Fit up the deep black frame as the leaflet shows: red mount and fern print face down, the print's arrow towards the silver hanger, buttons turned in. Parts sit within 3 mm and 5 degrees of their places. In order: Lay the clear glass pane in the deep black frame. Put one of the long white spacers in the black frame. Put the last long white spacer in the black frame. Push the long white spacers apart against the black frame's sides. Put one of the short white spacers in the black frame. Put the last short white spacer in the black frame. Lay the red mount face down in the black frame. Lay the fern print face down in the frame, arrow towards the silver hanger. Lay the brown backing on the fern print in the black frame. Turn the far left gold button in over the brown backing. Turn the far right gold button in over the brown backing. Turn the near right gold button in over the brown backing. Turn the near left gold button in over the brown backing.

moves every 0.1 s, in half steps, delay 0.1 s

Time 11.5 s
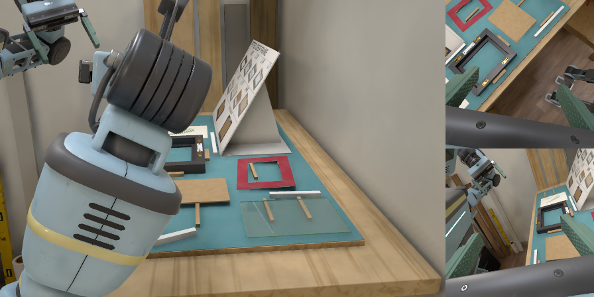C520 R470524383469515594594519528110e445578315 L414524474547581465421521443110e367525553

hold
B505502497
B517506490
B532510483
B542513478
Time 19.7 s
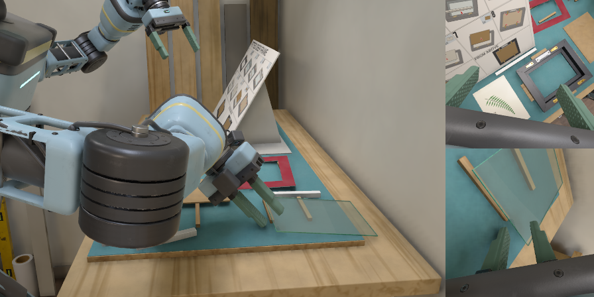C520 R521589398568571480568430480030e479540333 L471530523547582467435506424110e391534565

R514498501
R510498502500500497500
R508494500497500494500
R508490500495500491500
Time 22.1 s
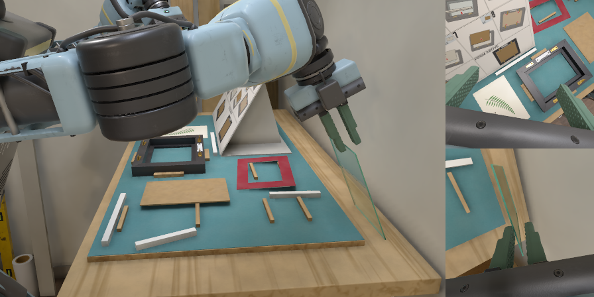C520 R553556401544590501590456505016e481516342 L471530523547582467435506424110e390533565

R518506500499500520496
R506512500499500514500
R499512499501500510500
R496510498500500506500
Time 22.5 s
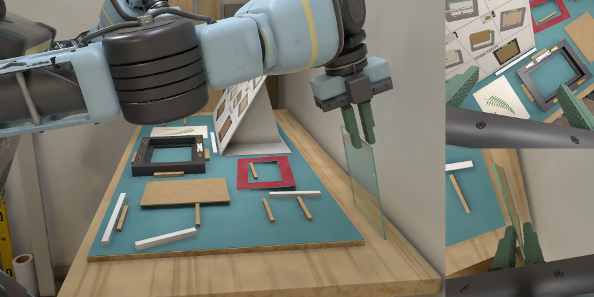C520 R558557402529596502595470506012e483516353 L471530523547582467435506424110e390533565

R496504498498500504500
R499502499
hold
hold
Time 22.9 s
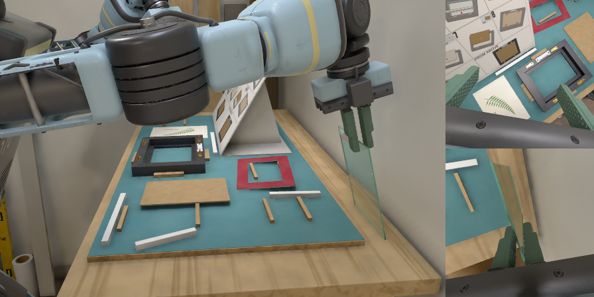C520 R557558401526597502596474506012e483517354 L471530523547582467435506424110e390533565

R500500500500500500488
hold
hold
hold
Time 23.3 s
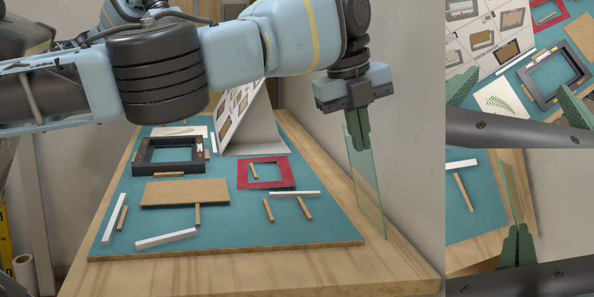C520 R557558401526597502596474506001e483517354 L471530523547582467435506424110e390533565

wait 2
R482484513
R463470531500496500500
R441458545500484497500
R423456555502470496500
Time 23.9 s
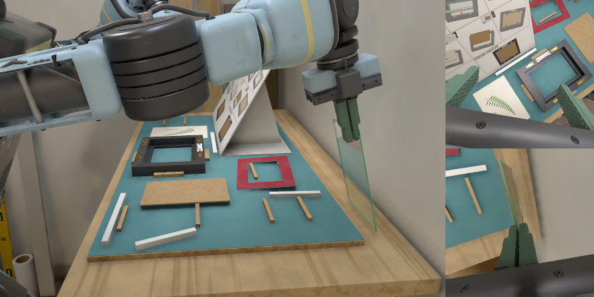C520 R552554406526597502596474509003e483515353 L471530523547582467435506424110e390533565

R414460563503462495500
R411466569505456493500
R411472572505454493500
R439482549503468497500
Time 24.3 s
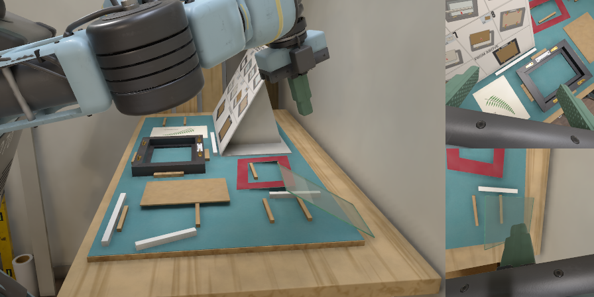C520 R534546420529595512588468535000e481512348 L471530523547582467435506424110e390533565

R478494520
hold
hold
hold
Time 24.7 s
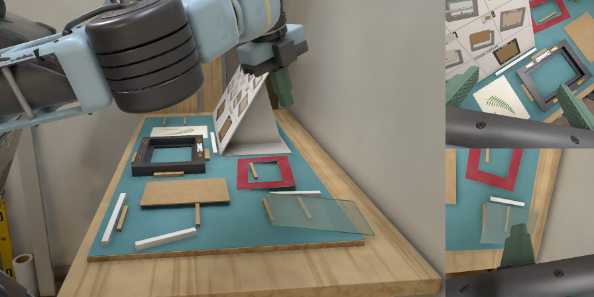C520 R529544424528595516584467543000e481511348 L471530523547582467435506424110e390533565

R499500499501502499500
R493500490503512495500
R486504478505526488512
R476518465507538481500
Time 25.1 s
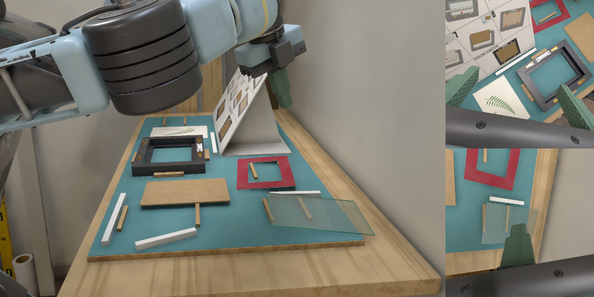C520 R528544423532593516586464537000e481512347 L471530523547582467435506424110e390533565

R468536456507546478513
R465552449504550475500
R465564446503552473509
R466574444500552473500
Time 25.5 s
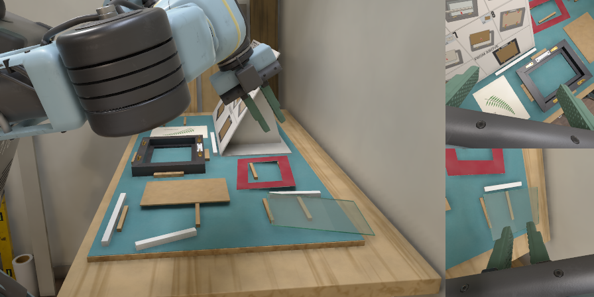C520 R521553413552585504585447506028e479514336 L471530523547582467435506424110e390533565

R469580447497552476500
R478580455494544478500
R486574464495536483500
R494558473496526487500
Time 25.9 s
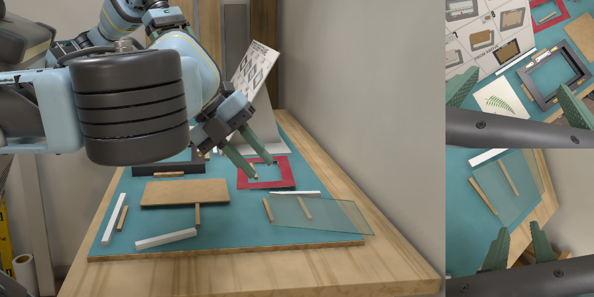C520 R516569402565574482571433480030e480521335 L471530523547582467435506424110e390533565

R500540482496516493500
R500520492
hold
R500500500500500500500
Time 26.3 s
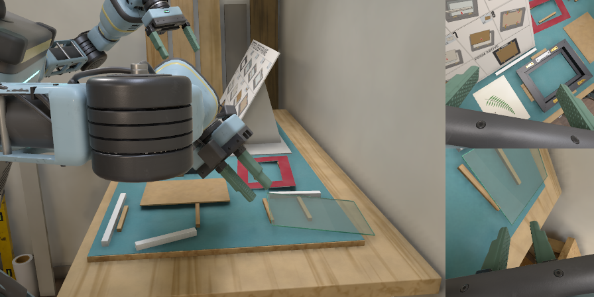C520 R515576399566571474566429474030e481526337 L471530523547582467435506424110e390533565

hold
R503504500
R510520499e500502500
R517538495500502500500
R522542494
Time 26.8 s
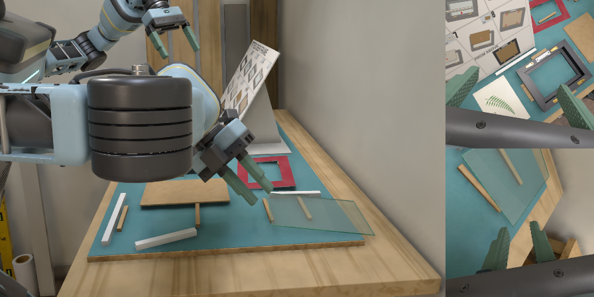C520 R517579399566571474566429474030e481527337 L471529523547582467435506424110e390533565

R517538495
R511530498
R507526499
R510514499
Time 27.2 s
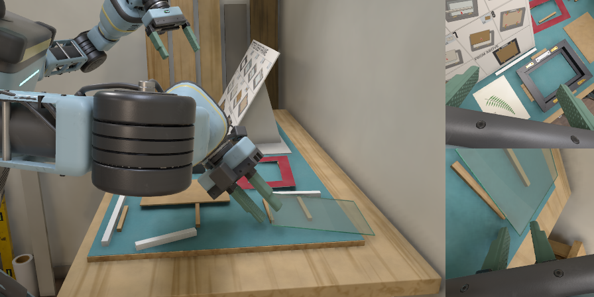C520 R520587398566571473565429474030e481531338 L471530523547582467435506424110e390533565

R513504499
R514500501
R514500501
R511496501499500499500
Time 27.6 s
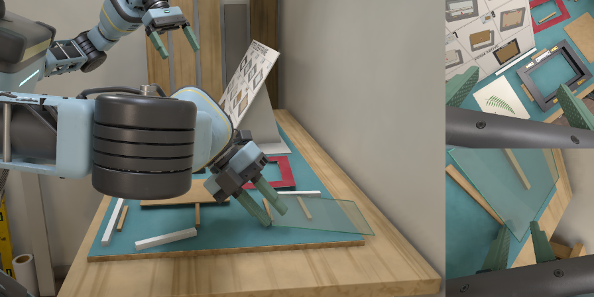C520 R523588398566571473565429474030e481532338 L471530523547582467435506424110e390533565

R508494500499500496500
R508490500496500493500
R508486500491500490500
R507482502486500488500
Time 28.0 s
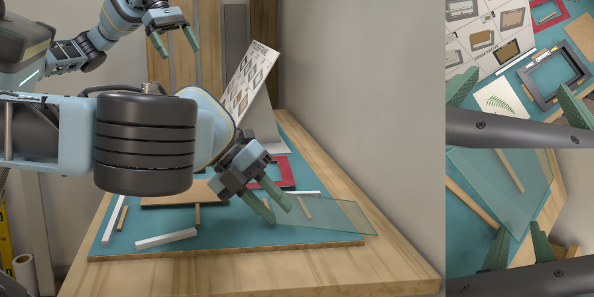C520 R525587398568567472563426475030e481531339 L471530523547582467435506424110e390533565

R507478502482498489500
R511470501483498493500e506466522
R514464501486496496500e503450519
R517458501487496501500e501454513
